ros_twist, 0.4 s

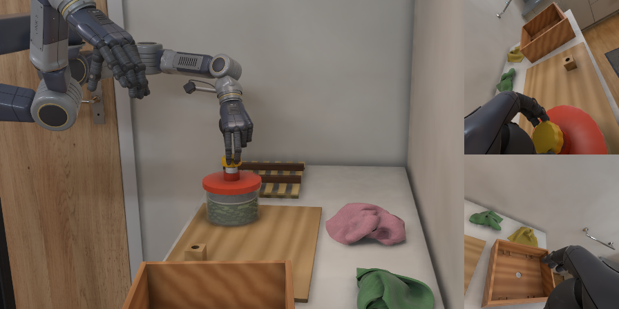R 563 -111 445, 0 0 -100, 100 0 0, 96, tips 15 -12 123, 21 106 124, 4 106 125, -13 107 122, -28 104 102. L 478 377 175, -1 0 -100, -69 72 0, 40, tips 13 -18 124, 26 -72 125, 6 -74 125, -10 -43 56, -22 -41 51. Base. Camera 1324 -930 639, -52 81 -28, 85 53 -3

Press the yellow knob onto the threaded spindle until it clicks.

right_twist: {linear: {x: -0.001, y: 0.000, z: 0.001}, angular: {x: 0.00, y: 0.00, z: 0.00}}
right_gripper: {position: 0.096}
right_thumb: {thumb_x: 0.000, thumb_y: 0.000, thumb_z: 0.000}
right_index: {index_x: 0.000, index_y: 0.000, index_z: 0.000}
right_middle: {middle_x: 0.000, middle_y: 0.000, middle_z: 0.000}
right_ring: {ring_x: 0.000, ring_y: 0.000, ring_z: 0.000}
right_little: {little_x: 0.000, little_y: 0.000, little_z: 0.000}
left_twist: {linear: {x: -0.001, y: -0.001, z: -0.033}, angular: {x: 0.00, y: 0.00, z: 0.00}}
left_gripper: {position: 0.025}
left_thumb: {thumb_x: 0.001, thumb_y: -0.003, thumb_z: -0.002}
left_index: {index_x: 0.000, index_y: 0.000, index_z: 0.000}
left_middle: {middle_x: 0.000, middle_y: 0.000, middle_z: 0.000}
left_ring: {ring_x: 0.000, ring_y: 0.000, ring_z: 0.000}
left_little: {little_x: 0.000, little_y: 0.000, little_z: 0.000}
cmd_vel: {linear: {x: 0.000, y: 0.000}, angular: {z: 0.000}}
